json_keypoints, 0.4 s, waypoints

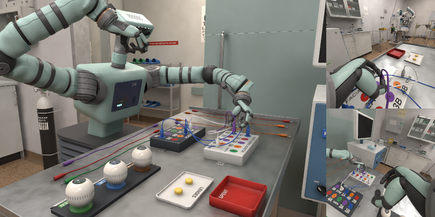R 380 -241 1191, 0 50 -87, 100 -1 0, 10, tips 14 23 90, 15 56 91, 5 36 63. L 624 -39 944, -32 -59 -74, -88 48 0, 1, tips 15 -30 91, 16 -49 92, 6 -38 52. Base. Camera 858 -873 1194, -51 83 -21, 85 52 0
{"right": {"points": [379.7, -300.7, 1295.3, 365.0, -240.6, 1191.3, 395.2, -240.9, 1191.3], "thumb": [14.1, 23.2, 90.3], "index": [14.7, 55.6, 91.4], "middle": [5.2, 36.4, 62.8]}, "left": {"points": [662.8, 32.0, 1032.6, 614.7, -34.4, 944.3, 633.2, -44.5, 944.4], "thumb": [14.7, -30.1, 90.7], "index": [15.9, -49.4, 91.6], "middle": [5.7, -38.1, 52.0]}, "base": [0.0, 0.0, 0.000]}

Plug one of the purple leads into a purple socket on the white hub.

{"right": {"points": [379.4, -300.7, 1295.4, 364.9, -240.8, 1191.4, 395.0, -241.0, 1191.4], "thumb": [14.0, 23.2, 90.3], "index": [14.5, 55.7, 91.7], "middle": [5.4, 36.5, 62.5]}, "left": {"points": [656.4, 25.4, 1041.3, 607.4, -41.7, 954.2, 625.0, -51.3, 954.0], "thumb": [15.4, -39.0, 85.8], "index": [17.2, -40.4, 86.4], "middle": [5.7, -38.1, 51.9]}, "base": [0.0, 0.1, 0.000]}
